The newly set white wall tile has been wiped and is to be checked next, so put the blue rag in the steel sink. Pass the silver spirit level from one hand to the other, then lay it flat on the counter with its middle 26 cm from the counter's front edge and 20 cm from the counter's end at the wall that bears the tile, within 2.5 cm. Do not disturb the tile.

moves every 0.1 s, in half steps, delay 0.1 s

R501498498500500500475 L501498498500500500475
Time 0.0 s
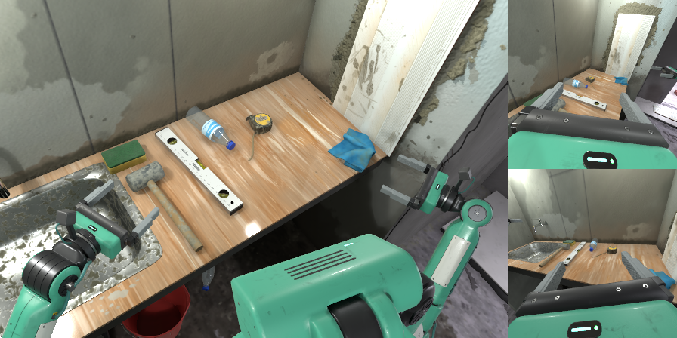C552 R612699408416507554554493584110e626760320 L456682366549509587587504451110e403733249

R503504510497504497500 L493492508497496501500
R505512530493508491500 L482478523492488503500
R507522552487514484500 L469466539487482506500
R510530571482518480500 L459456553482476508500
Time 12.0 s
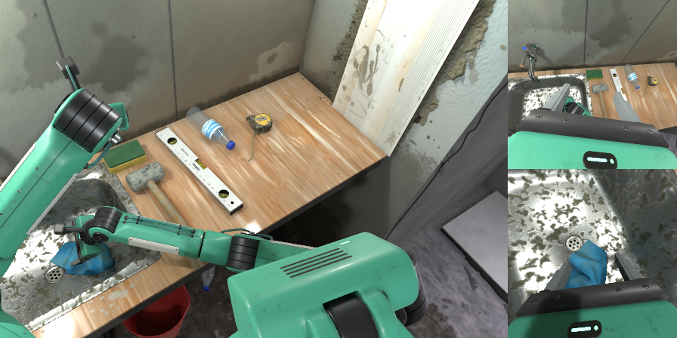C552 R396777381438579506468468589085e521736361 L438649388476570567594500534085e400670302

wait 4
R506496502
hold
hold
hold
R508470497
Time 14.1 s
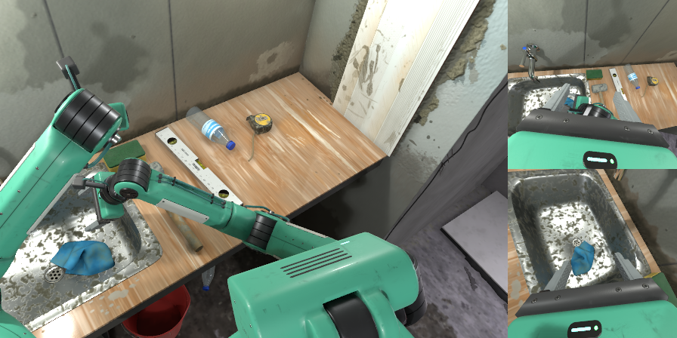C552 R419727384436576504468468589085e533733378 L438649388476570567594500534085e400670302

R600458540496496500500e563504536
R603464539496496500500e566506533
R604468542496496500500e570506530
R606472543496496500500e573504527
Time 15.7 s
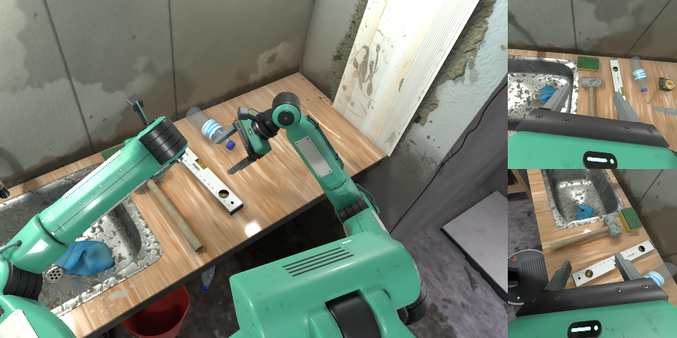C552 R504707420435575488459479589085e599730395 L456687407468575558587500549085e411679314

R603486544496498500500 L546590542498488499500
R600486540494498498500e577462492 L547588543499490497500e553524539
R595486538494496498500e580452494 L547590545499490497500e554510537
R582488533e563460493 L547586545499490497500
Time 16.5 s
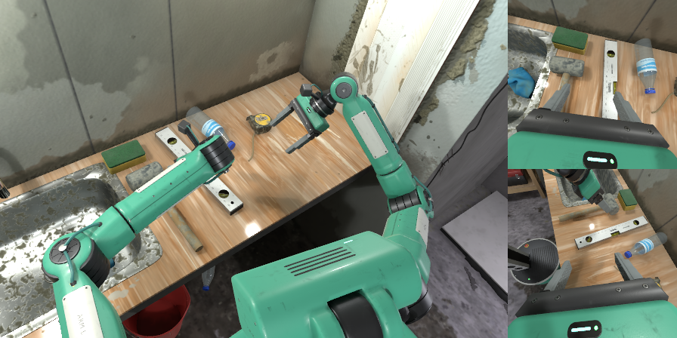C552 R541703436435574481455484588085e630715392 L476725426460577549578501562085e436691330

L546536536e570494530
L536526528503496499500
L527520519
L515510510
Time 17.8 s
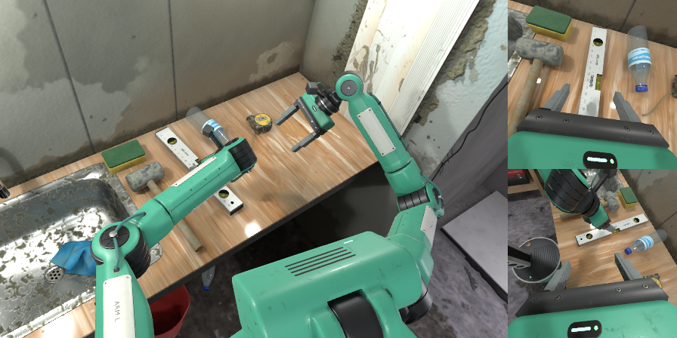C552 R543703436436574480455484588085e634712391 L488736436457577548575500566085e453691337

hold
hold
L493514506
L487532516
L486550514500498500500
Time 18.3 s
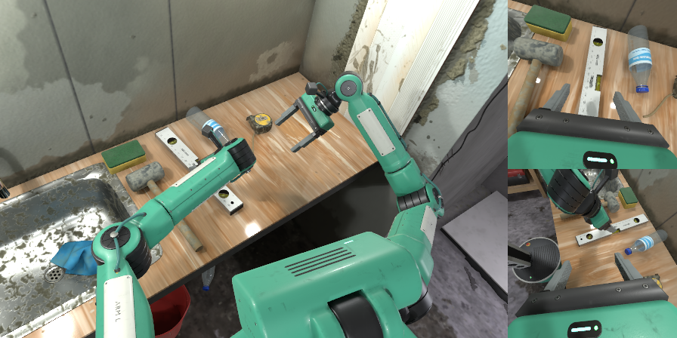C552 R543703436436574480455484588085e634712392 L487738438457577548575500566085e453691337

L491558507
L497558501
L499548497
L500536496
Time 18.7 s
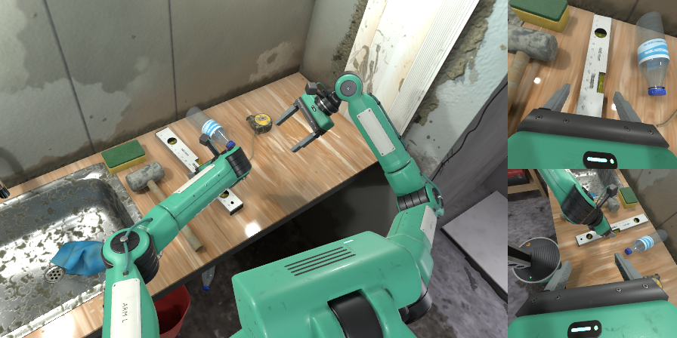C552 R543703436436574480455484588085e634712392 L486750440457577548574500567085e457697336

L500526496500500500460e513504501
L499514497500500500460
L499504497500500500460
L500500496500500500460
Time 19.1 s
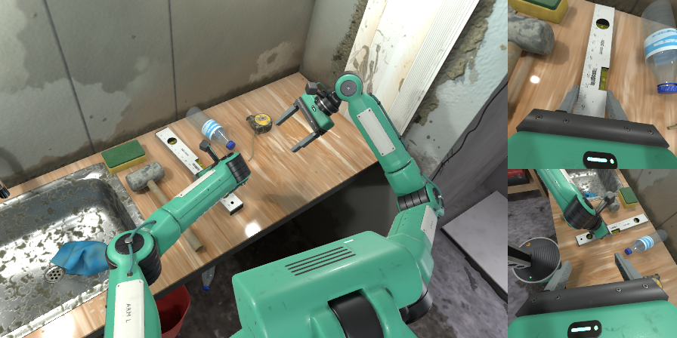C552 R543703436436574480455484588085e634712391 L486755440457577548574500567050e458698336

L500500496500500500490
L500500496500500500490
L500500496500500500490
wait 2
L500474494
L503444493
L503410493500502500500
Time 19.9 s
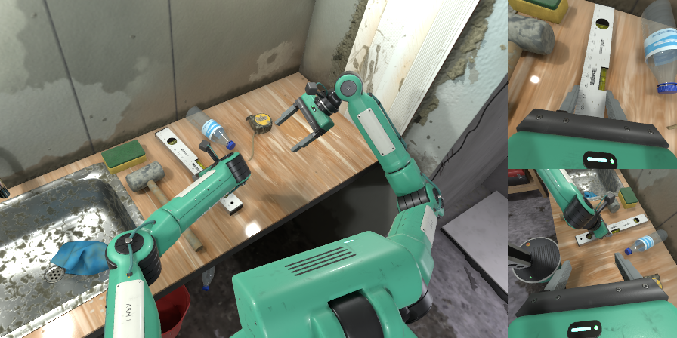C552 R543703436436574480455484588085e634712391 L486752440457577548574500567050e457696336

R500496496 L506394490500504500500
L508400486501516503500
L511420483499528502500
L509446482499534502500
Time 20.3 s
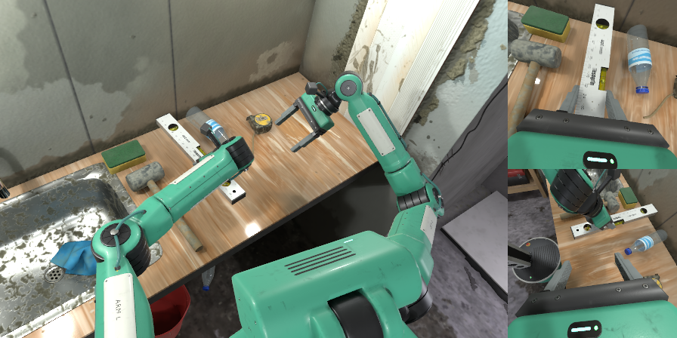C552 R543703436436574480455484588085e634712391 L488733438461577551580501560050e449687336

L509462482499536504500
L509476482499538504500
L512482481499538504500
L512486481499538502500
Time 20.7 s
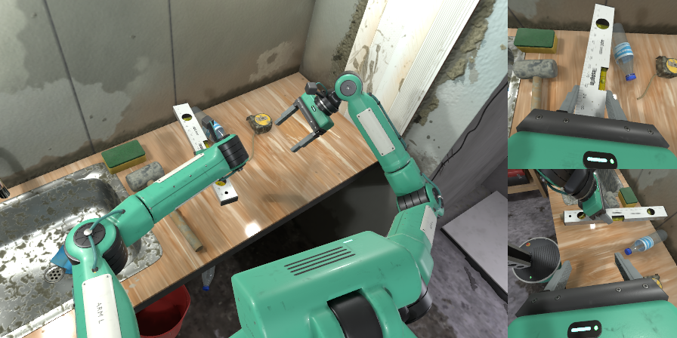C552 R543703436436574480455484588085e634712391 L490727434474577558593503537050e440684333

L512488481499538502500
L509490482499538504500
L509494482499538504500
L509494482501538503500
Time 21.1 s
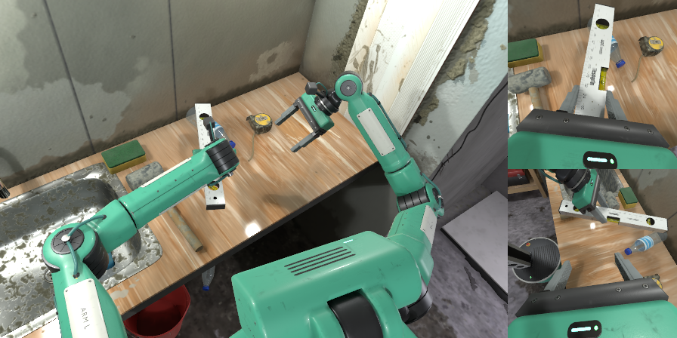C552 R543703436436574480455484588085e634712391 L492725431489577562599506510050e432683329

L510496480501536503500
L511496478500536504500
L512498481500538504500
L510498480501538503500
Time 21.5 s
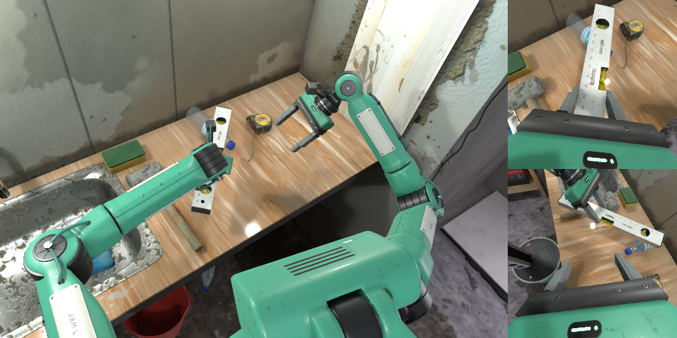C552 R543703436436574480455484588085e634712391 L495725428505577563598509482050e426683325

L510498480501538503500
L509498478501536503500
L511498478501536503500
L511498478501538503500
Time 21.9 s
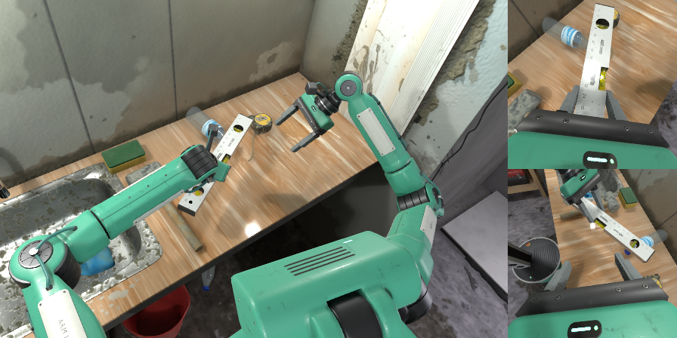C552 R543703436436574480455484588085e634712391 L497725424518578560591511459050e422684323

R498500495 L509498478501538503500
R484508487 L509498478501538503500
R466516478500498500500 L509498478503536503500
R456522471499496502500 L509498478504536501500
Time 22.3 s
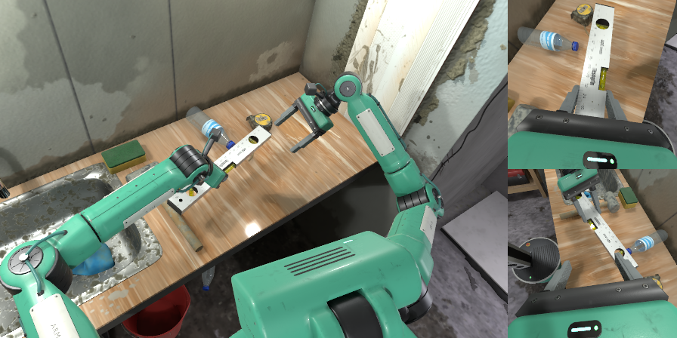C552 R541704435436574480455484588085e632713391 L499726420534578552573513433050e419684320

R454524469 L508498480502534501500
R456524469499498502500 L507498481502528501500
R458522470500498500500 L507498483501524503500
R465518475502498501500 L504498484502520501500
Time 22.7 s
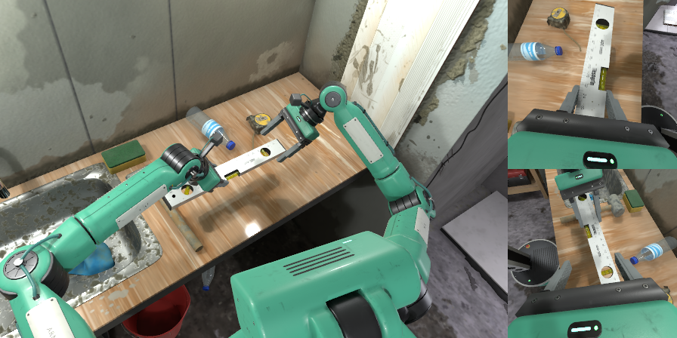C552 R532709430435573478453485587085e628718391 L501726416544578544556515418050e418686319

R473514481502498501500 L502496490502514501500
R484506487 L500496494
L501496496501502498500
hold
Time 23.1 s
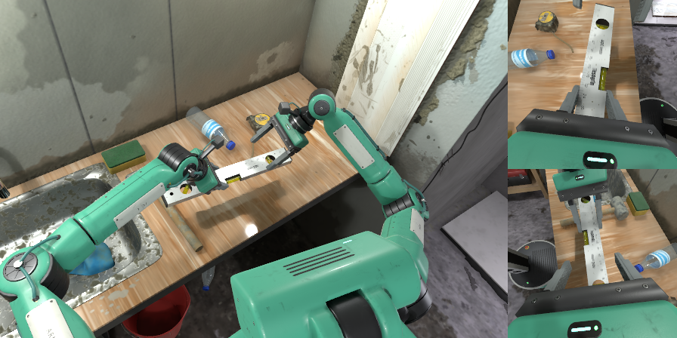C552 R527712427436573478452484586085e627719391 L501726415547578541548516414050e418687319

R501498498 L500496496
R497500497
R486512492
R471528486
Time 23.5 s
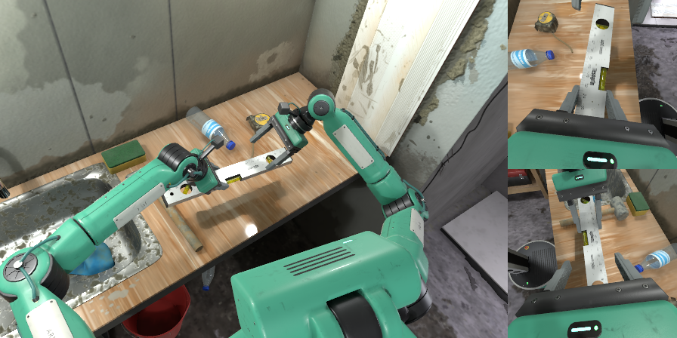C552 R527712427435573478452484586085e626720391 L501726415548578541548516414050e418687319

R460542482
R454548481 L499496497
R459546484
R467542487
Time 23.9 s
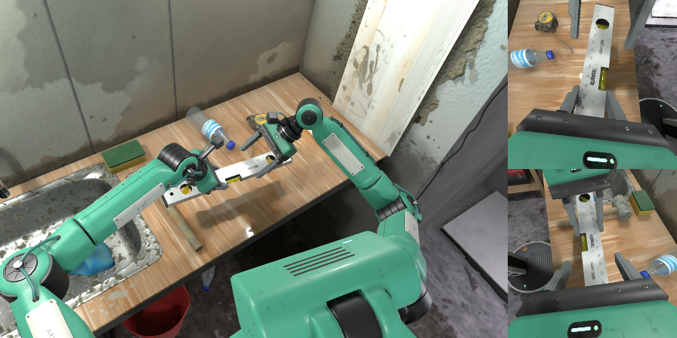C552 R518722424436573478452484586085e621725390 L501726415548578541548516414050e418687319

R476532490
R482524491500500500460
R491512494500500500460
R497504497500500500460
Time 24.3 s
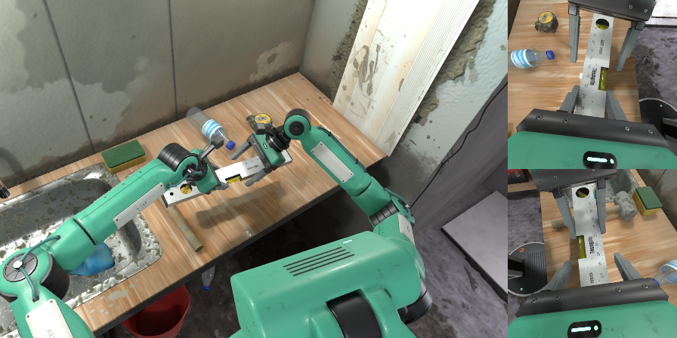C552 R513729423436573478452484586062e619728389 L501726415548578541548516414050e418687319

R501500498500500500460
R501498498501500498490
R501498498501500498490
R499498497500500500490
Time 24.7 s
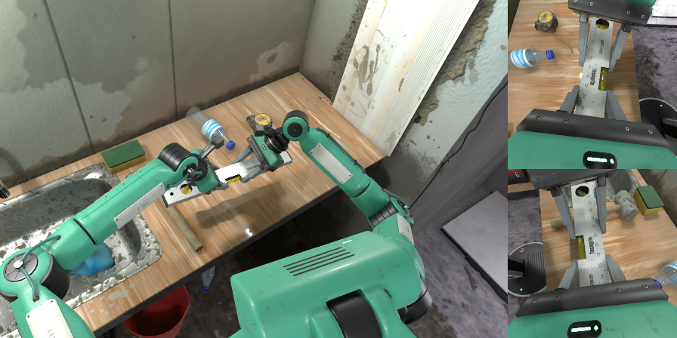C552 R513729423436573477452484586050e619728389 L501726415547578541548516414050e418687319

hold
hold
hold
L500496496502502501535
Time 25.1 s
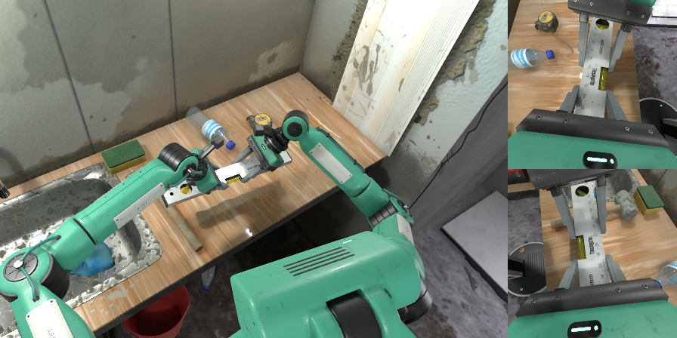C552 R513729423436573477452484586050e619728389 L501726415547578541549515414050e418687319

hold
R500496496
hold
L495488491
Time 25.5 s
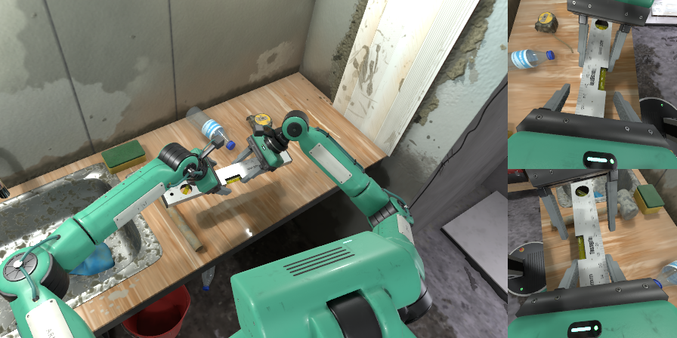C552 R513730423436573477452485586050e619728389 L501726415547578541548516414085e418687319

L485468483
R508496507500506500500 L471446471
R523494524498514499500 L458430459
R538494544498524499500 L446430452
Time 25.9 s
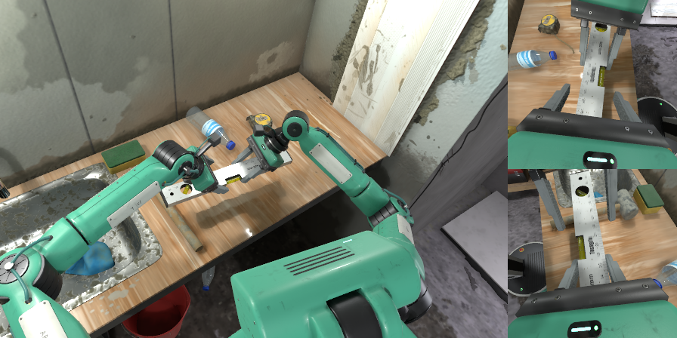C552 R514730423436574478453485587050e619728389 L498720412547578541548516414085e414684316

R551494560496532499500 L432440449
R558496569496538499500 L425454446498500499500e448480442
R560494571496538499500e530490489 L424464448e451484439
R560494570496538500500 L431472453e458490444
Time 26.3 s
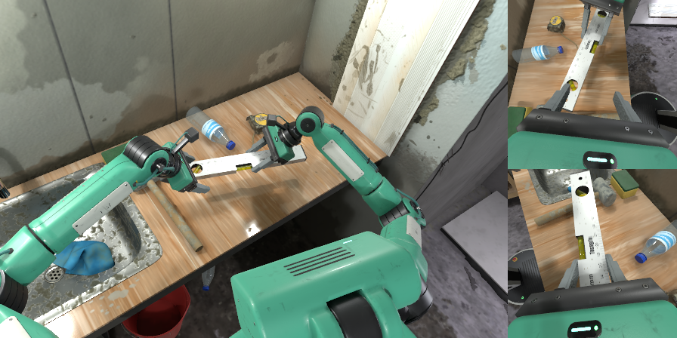C552 R524729435433574491473487595050e627725387 L485708403547578541548516414085e404678306

R562496570496538500500 L440478461
R561494572496538500500 L453482468500500500500
R561496572496538499500 L464486472
R562496570496538499500 L475490481
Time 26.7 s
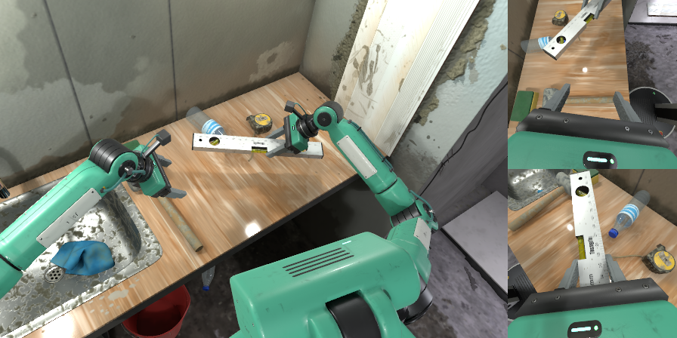C552 R536729451433574507500491600050e633723385 L472703395547578541548516414085e396676295

R562494570496538500500 L487494490
R564494571495540502500
R564498571497540501500
R565500569497538501500
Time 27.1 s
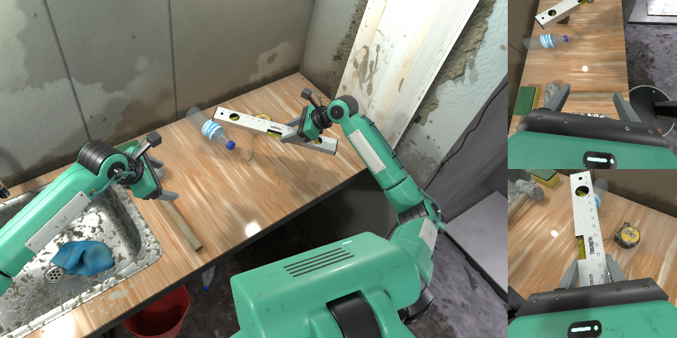C552 R551728468438575525532495595050e637720384 L469702393547578541548516414085e394676292

R563504569497538501500
R562508570497538503500
R564516571497538503500
R561528568497538503500
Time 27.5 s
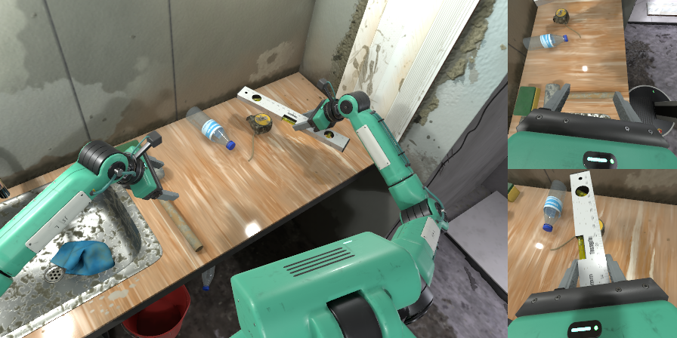C552 R563730481445575537553498584050e638719384 L469702393547578541548516414085e394676292

R557548562497534501500
R542566545497526501500
R522578520500514500500e486524492
R506576502e490526487
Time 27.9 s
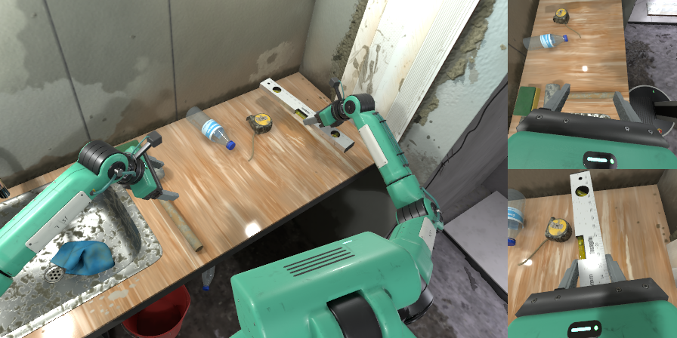C552 R576742495455575547573501568050e635722384 L469702393547578541548516414085e394676292

R500566496e487524488
R498548495e487520495
R498534495
R499518497
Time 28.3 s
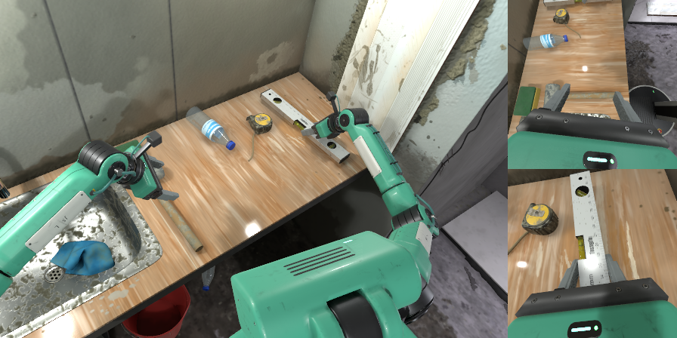C552 R576754495455576548574500568050e633726382 L469702393547578541548516414085e394676292

hold
hold
hold
R500502496
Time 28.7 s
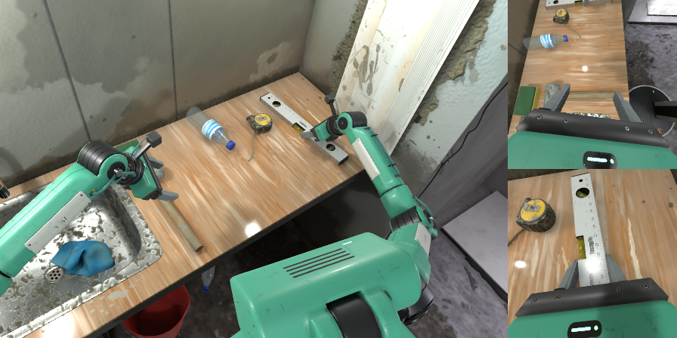C552 R576757495456576548574500568050e633726382 L469702393547578541548516414085e394676292

hold
R501496498500500500500
hold
hold
hold
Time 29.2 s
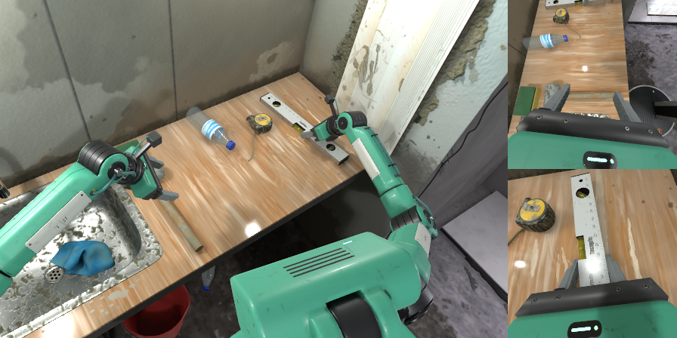C552 R576757496456576548574500568050e633726382 L469702393547578541548516414085e394676292

hold
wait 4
R499496497500500500535
hold
hold
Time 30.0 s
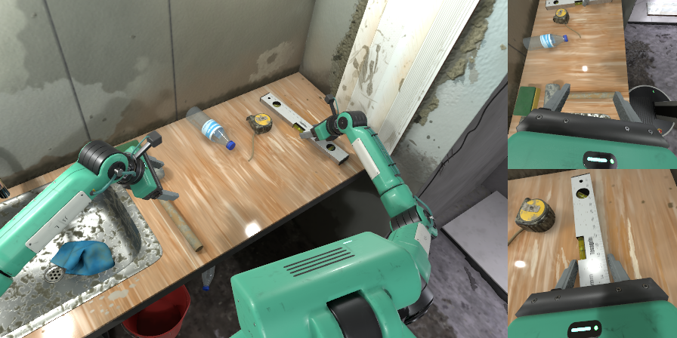C552 R576756496456576548573499568079e633726382 L469702393547578541548516414085e394676292

hold
R501496496
R504476491501500503500
R506452485
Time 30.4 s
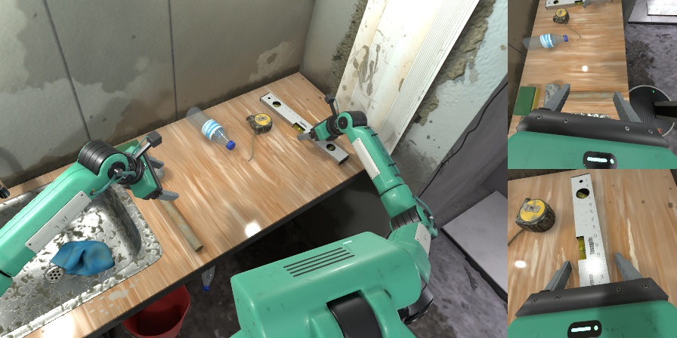C552 R577755495456575548574500568085e634726382 L469702393547578541548516414085e394676292

R508424475
R508408464
R507406451
R505418439
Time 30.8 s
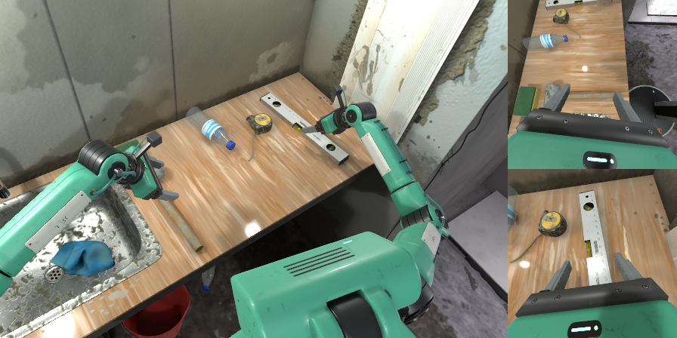C552 R578740490455575549574500568085e639722381 L469702393547578541548516414085e394676292

R503434439
R502446442e533480483
R500460452
R500470463
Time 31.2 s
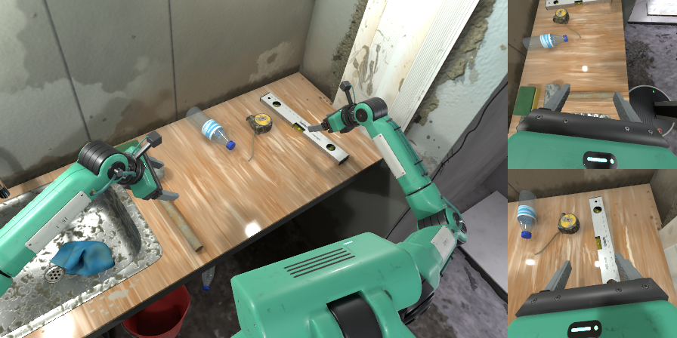C552 R578727479455575549574500568085e647718376 L469702393547578541548516414085e394676292

R500482478e499504497
hold
hold
hold
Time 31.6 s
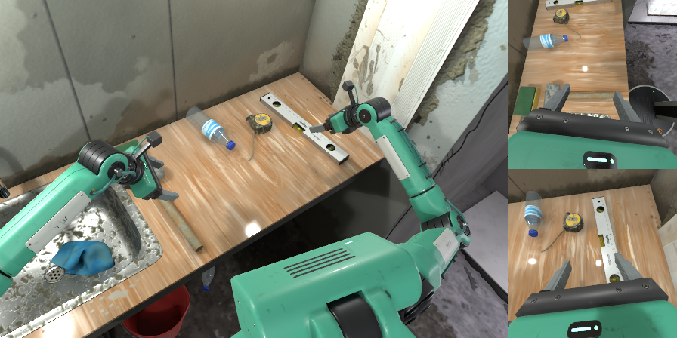C552 R578725475455575549574500568085e649717374 L469702393547578541548516414085e394676292

hold
hold
hold
hold
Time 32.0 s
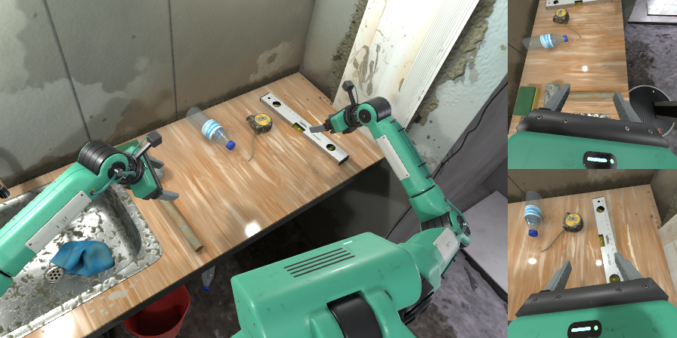C552 R578725475455575549573500568085e649717374 L469702393547578541548516414085e394676292

hold
hold
hold
hold
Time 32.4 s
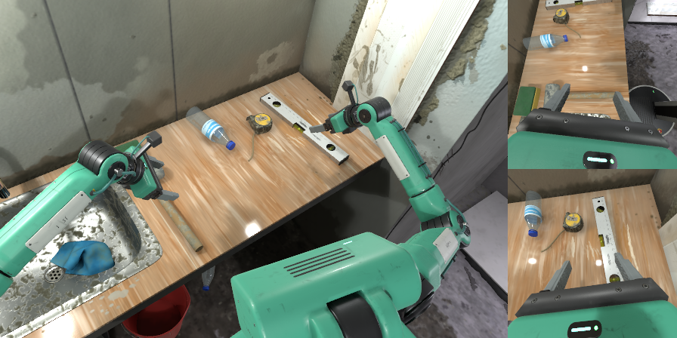C552 R578725475455575548573500568085e649717374 L469702393547578541548516414085e394676292

done
